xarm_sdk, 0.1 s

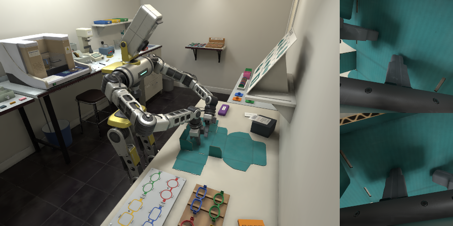R 476 -80 16, 15 12 -98, -3 99 11, 0. L 500 -1 24, 2 -56 -83, -1 83 -56, 0. Base. Camera 684 -1017 736, -33 81 -48, 93 37 -2
right.set_servo_cartesian([476.3, -80.3, 15.9, 173.3, 8.7, -179.5])
right.set_gripper_position(0)
left.set_servo_cartesian([499.8, -1.5, 23.7, -145.9, 0.4, -178.8])
left.set_gripper_position(0)
base.move(0.0, 0.0, 0.0)

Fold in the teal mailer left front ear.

right.set_servo_cartesian([474.0, -84.1, -6.0, 174.0, 7.9, -179.5])
left.set_servo_cartesian([489.5, 4.8, 77.0, -146.7, 0.1, -178.8])
base.move(0.0, 0.2, 0.0)
